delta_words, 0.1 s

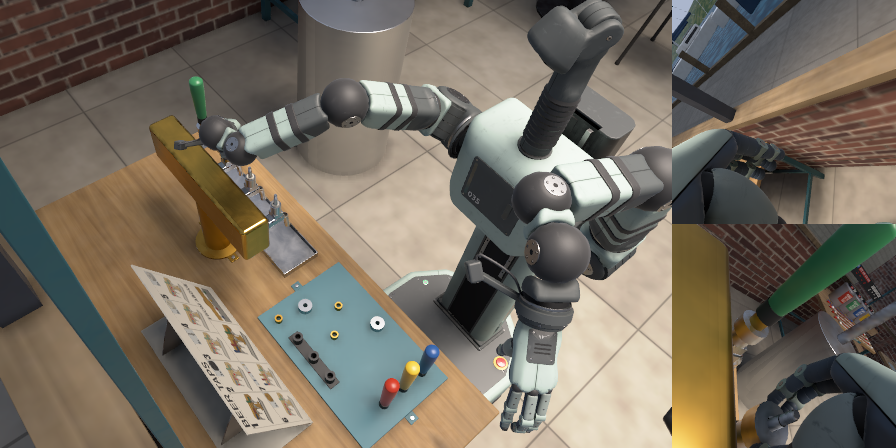R -198 984 912, 0 100 10, 4 -9 99, 29, tips 11 16 104, 20 58 105, 5 58 105, -8 35 47. L 270 695 245, -1 100 0, 8 0 100, 81, tips 13 10 103, 18 -89 104, 3 -89 105, -11 -90 102. Base. Camera 1237, 5 81 58, 100 -7 0

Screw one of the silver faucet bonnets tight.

R left 1 up 2 ccw 4 open 1t501499500i500501500m500500500r500500501 L right 1 up 1 away 1 tipaway 0 B500500500
